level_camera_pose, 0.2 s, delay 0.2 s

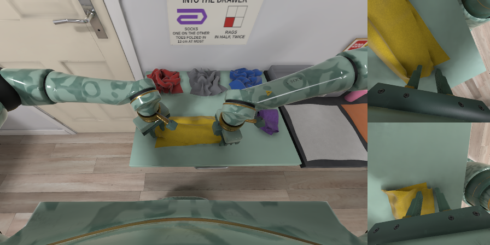R 140 486 209, 1 100 0, 16 0 -99, 32. L -102 487 238, 1 100 -1, -73 0 -68, 34. Base. Head 0 60. Camera 1271, 0 87 50, 100 0 0
R535622302501600500516500401032 L474622310501600499427500432034 B500500500 E500500

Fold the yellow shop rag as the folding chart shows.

R535624302501600500516500401032 L475624310501600499427500432034
